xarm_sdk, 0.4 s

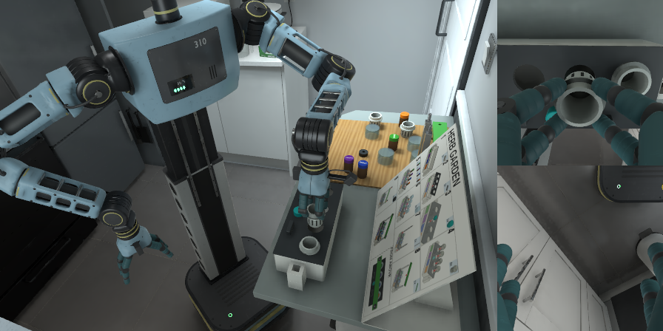R 212 -320 -6, 0 0 -100, 0 100 0, 112, tips 19 -66 131, 19 66 131, -19 66 131, -19 -66 131. L 482 74 141, 0 0 -100, 55 -84 0, 20, tips 19 17 131, 19 -19 131, -19 -19 131, -19 19 131. Base. Camera 906 -324 761, -68 38 -62, 57 81 -14
right.set_servo_cartesian([211.9, -319.8, -5.7, 179.9, -0.1, -179.9])
right.set_gripper_position(850)
right.move_thumb(18.6, -65.9, 131.2)
right.move_index(18.6, 65.7, 131.2)
right.move_middle(-18.6, 65.7, 131.2)
right.move_ring(-18.6, -65.7, 131.2)
left.set_servo_cartesian([482.4, 73.9, 140.7, 179.7, 0.1, 33.3])
left.set_gripper_position(154)
left.move_thumb(19.2, 17.2, 130.7)
left.move_index(18.6, -19.3, 131.2)
left.move_middle(-18.6, -19.2, 131.2)
left.move_ring(-18.6, 18.9, 130.9)
base.move(0.0, 0.0, 0.0)

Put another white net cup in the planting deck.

right.set_servo_cartesian([211.9, -320.1, -5.7, 179.9, -0.1, -179.9])
left.set_servo_cartesian([482.4, 75.3, 132.8, 179.7, 0.1, 33.4])
left.set_gripper_position(43)
left.move_thumb(18.3, 7.5, 127.5)
left.move_index(18.6, -4.1, 126.1)
left.move_middle(-18.6, -3.9, 126.0)
left.move_ring(-18.6, 4.2, 125.9)
